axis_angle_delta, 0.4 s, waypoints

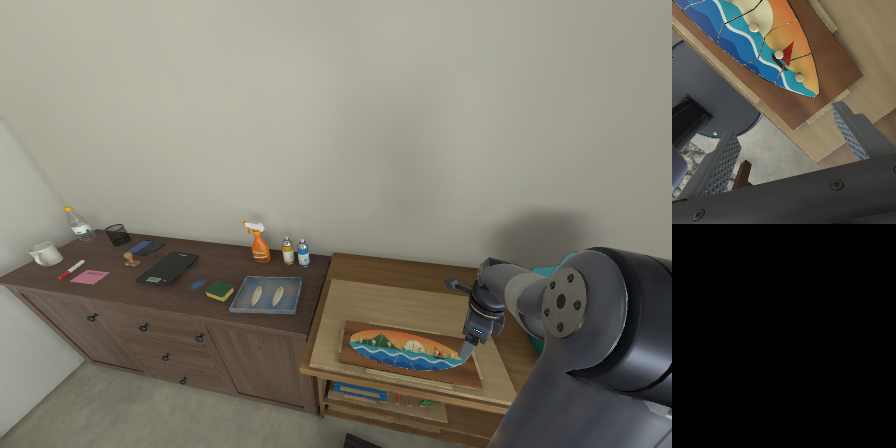R 429 -104 168, -1 1 -100, 90 -43 -1, 88. Base. Camera 29 170 732, 84 16 -52, 19 -98 0

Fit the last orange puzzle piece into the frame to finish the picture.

done
